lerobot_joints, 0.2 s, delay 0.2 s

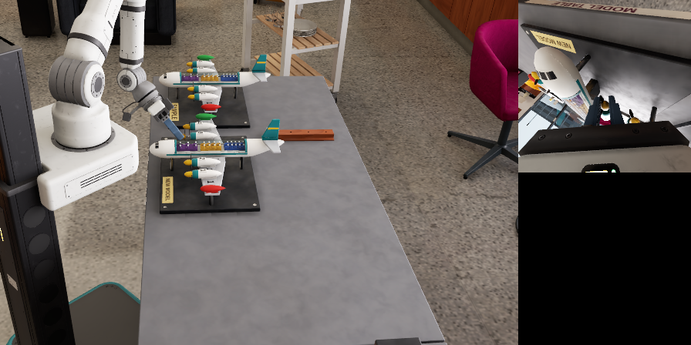R joints -27 46 143 -90 46 149, 371 -23 89, 22 -70 -68, 55 67 -50, 14. Torso joints 592. Base. Camera -706 -1300 1073, 63 55 -55, 68 -73 5
{"j1.pos": -26.8, "j2.pos": 46.0, "j3.pos": 143.1, "j4.pos": -89.5, "j5.pos": 46.2, "j6.pos": 149.4, "grip.pos": 13, "t1.pos": 592.4, "forward.pos": 0.0, "left.pos": 0.0, "turn_left.pos": 0.0}

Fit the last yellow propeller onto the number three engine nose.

{"j1.pos": -25.8, "j2.pos": 45.9, "j3.pos": 142.8, "j4.pos": -90.1, "j5.pos": 46.3, "j6.pos": 148.9, "grip.pos": 0, "t1.pos": 592.4, "forward.pos": 0.2, "left.pos": 0.0, "turn_left.pos": 0.0}
